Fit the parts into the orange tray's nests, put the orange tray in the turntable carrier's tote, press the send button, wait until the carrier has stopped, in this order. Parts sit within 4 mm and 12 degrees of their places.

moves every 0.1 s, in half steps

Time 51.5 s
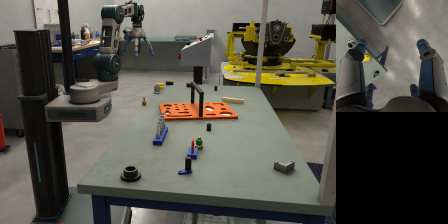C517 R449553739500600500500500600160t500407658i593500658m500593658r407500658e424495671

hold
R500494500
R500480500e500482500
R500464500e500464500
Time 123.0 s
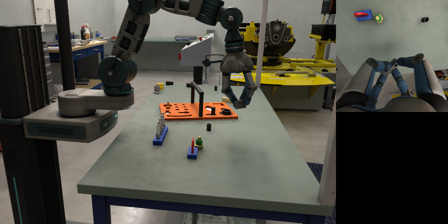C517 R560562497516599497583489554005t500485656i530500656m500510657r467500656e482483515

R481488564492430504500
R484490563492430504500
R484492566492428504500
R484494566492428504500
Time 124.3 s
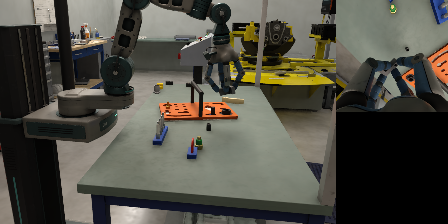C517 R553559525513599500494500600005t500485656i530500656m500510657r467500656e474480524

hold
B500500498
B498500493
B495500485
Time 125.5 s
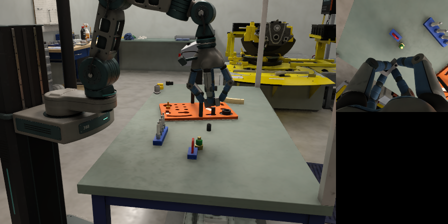C517 R533559484513599496523500597005t500485656i530500656m500510657r467500656e459480507

B479502427
R498498499 B478502424
B477502422
B476502421
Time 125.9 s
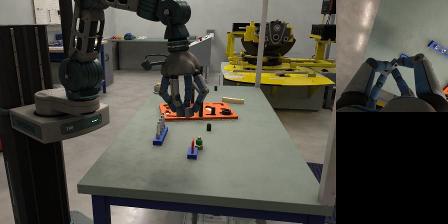C517 R509559456511599494545500589005t500485656i530500656m500510657r467500656e443480496

B475502419
B475502418
B476502418
B476502419
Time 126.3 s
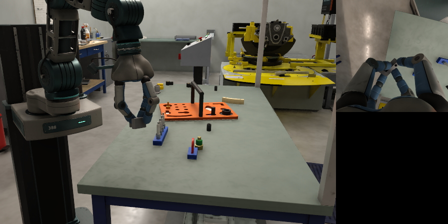C517 R477559434510599491566500575005t500485656i530500656m500510657r467500656e423480490

B476502422
B477502424
B478502427
B480502431
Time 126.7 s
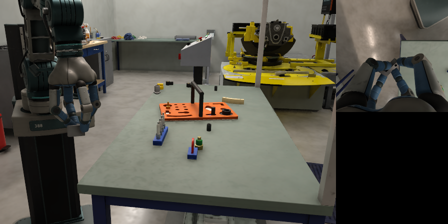C517 R444559421507599489582500558005t500485656i530500656m500510657r467500656e404480488

R500500500499500502500t500520488m500467474 B481502437
B482502442
R502500501 B484501447
R502498501 B486501453
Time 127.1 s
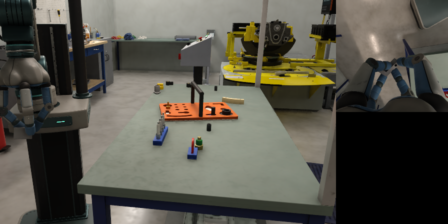C517 R420559417505599488590501544005t500485656i530500656m500510657r467500656e389480490

B488501460
B490501466
R502500501 B493501474
B495501481
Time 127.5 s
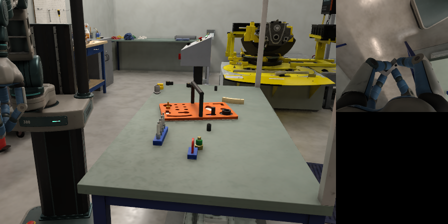C517 R404559417503599487594501534005t500485656i530500656m500510657r467500656e381480493

B497501489
R502500501 B498501497
B493501505
B485501513
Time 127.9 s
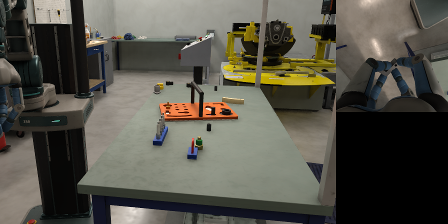C517 R402560418503599488594501533005t500485656i530500656m500510657r467500656e379480494

B475500523
R502496504 B467500533
B459499540
R502498501 B451498547
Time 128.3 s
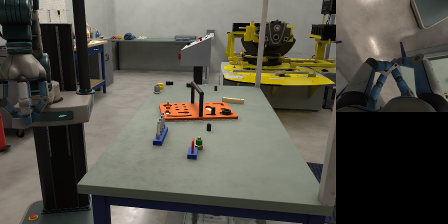C517 R412559438504599488591501541005t500485656i530500656m500510657r467500656e383480509

B445497552
B440497555
B436496557
B433495559
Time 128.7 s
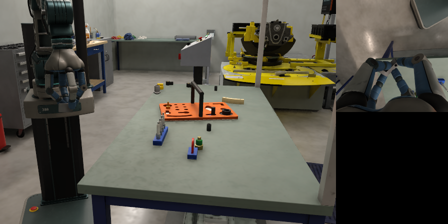C517 R428559474506599489584501555005t500485656i530500656m500510657r467500656e387480538

R500498503 B431495560
B430495557
B432495555
B435495553
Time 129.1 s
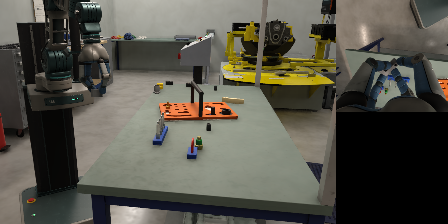C517 R439559517508599490573501569005t500485656i530500656m500510657r467500656e387480573

B438496549
B442496543
B448497539
R500500497 B455497533
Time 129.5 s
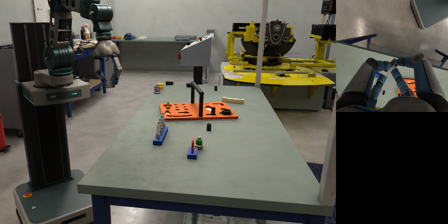C517 R441559549509599491564501577005t500485656i530500656m500510657r467500656e382480601

B463498527
B472498520
B481498513
R501502496 B490499506
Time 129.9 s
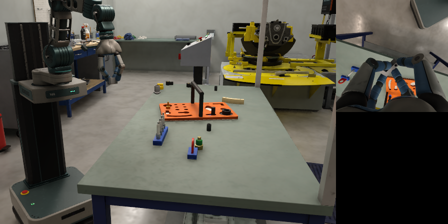C517 R440559567510599491558501582005t500485656i530500656m500510657r467500656e378480615

hold
hold
R500500500
R499498502
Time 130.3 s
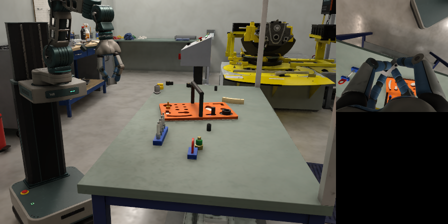C517 R439559566510599491558501581005t500485656i530500656m500510657r467500656e377480616

hold
hold
hold
hold
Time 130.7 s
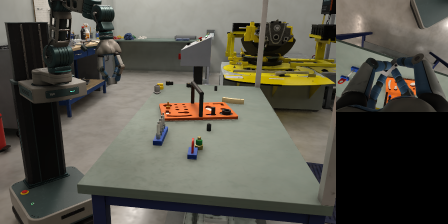C517 R439559567510599491558501582005t500485656i530500656m500510657r467500656e377480616

hold
hold
B502500502
B509500509
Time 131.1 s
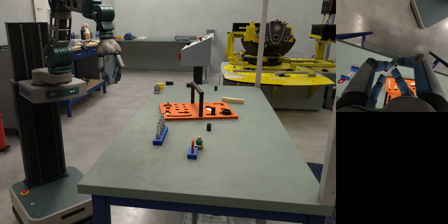C517 R440559567510599491558501582005t500485656i530500656m500510657r467500656e377480616

B519500519
B529501533
R503502500 B537502546
R505500504 B545503555
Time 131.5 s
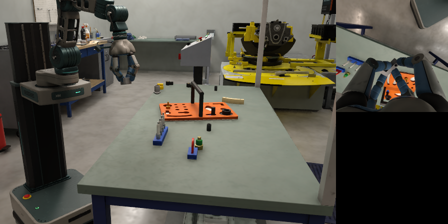C517 R458559567511599492550501586005t500485656i530500656m500510657r467500656e389480611

B552504560
B559505565
B564505567
B567506569
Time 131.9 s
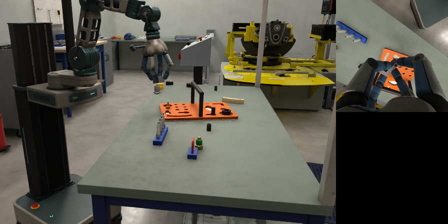C517 R493559577512599495533501594005t500485656i530500656m500510657r467500656e416480607

B568506570
B568506569
B567506565
B564505562
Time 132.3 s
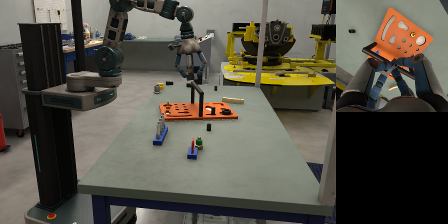C517 R530559595513599497512501599005t500485656i530500656m500510657r467500656e448480608

B560505556
B554504551
B547503544
B539503535
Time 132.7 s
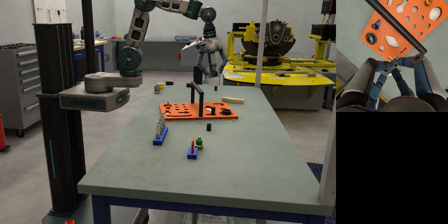C517 R552559611513599499498501600005t500485656i530500656m500510657r467500656e473480613

R497498498 B530502528
B521502518
B511502508
R498498496
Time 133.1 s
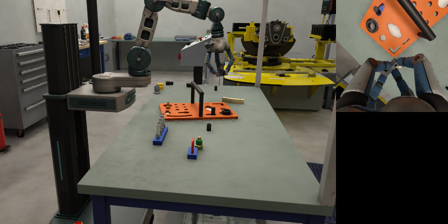C517 R563559619513599500492501600005t500485656i530500656m500510657r467500656e483480616

hold
hold
hold
R499516502503500505500 B500500500
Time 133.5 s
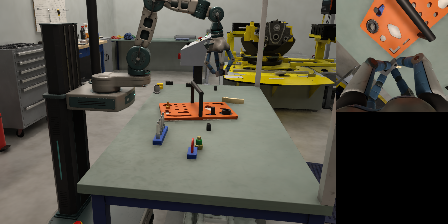C517 R562559618513599500492501600005t500485656i530500656m500510657r467500656e483480615

R498534503507500511500
R500556503510500516500
R501572506512498520500
R498580506514498521500
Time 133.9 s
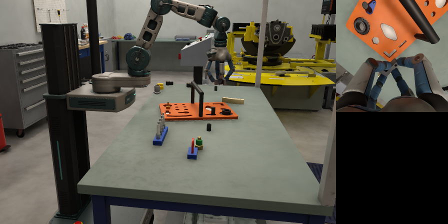C517 R562572619500600508491493599005t500485656i530500656m500510657r467500656e491483613

R498582506514498518500
R498578503509498512500
R499572502505500507500
R500558500
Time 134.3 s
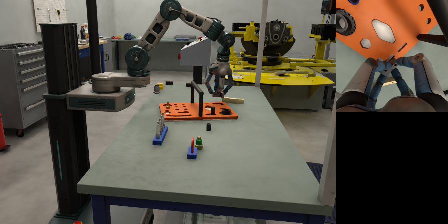C517 R561586620492599513492486599005t500485656i530500656m500510657r467500656e502489611

R500542500
R500522500
hold
hold
hold
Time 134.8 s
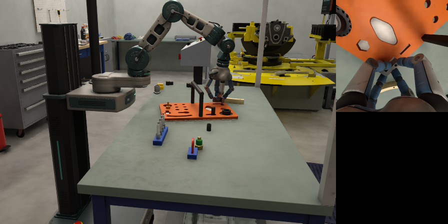C517 R561592620492599513492486599005t500485656i530500656m500510657r467500656e504491610

hold
R500506503501498498500
R502514504
R500514503501498498500
R502508501
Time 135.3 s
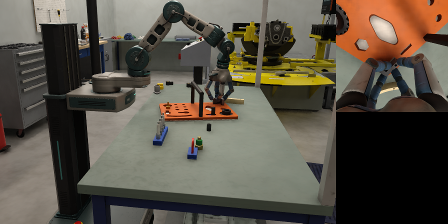C517 R561594621493599514491485598005t500485656i530500656m500510657r467500656e505492610

R500506500
R500506500
R500508500
R500506500
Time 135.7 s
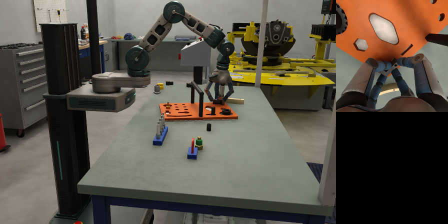C517 R561596621493599514490485598005t500485656i530500656m500510657r467500656e506492610

R500504500
hold
hold
hold
Rt500510495i483501493m500482489r517501494
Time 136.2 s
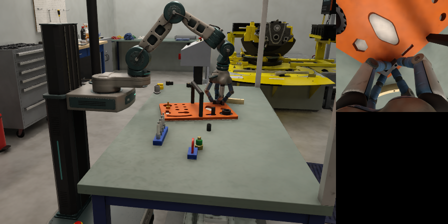C517 R561596621493599514490485598005t500485656i530500656m500510657r467500656e506492610

Rt500501500i499500500m500501500r499500500
Rt500498500i502500500m500502500r498500500
Rt500496500i504500500m500504500r496500500
Rt500485499i511500500m500516499r490500500
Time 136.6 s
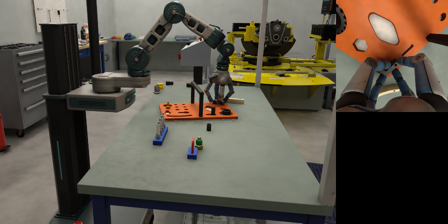C517 R561596621493599514490485598012t500482657i533500657m500513657r464500657e506492610

Rt500473499i522500500m500532499r478500500
Rt500478501i516500501m500527500r484500501
Ri507500500r493500500
Rt500497501i497500500r504500500
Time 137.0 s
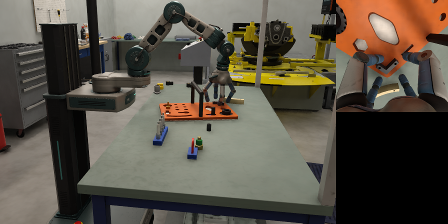C517 R561596621493599514490485598063t500459657i549500657m500541657r448500657e506492610

Ri492500500r508500500
Rr509500500
hold
hold
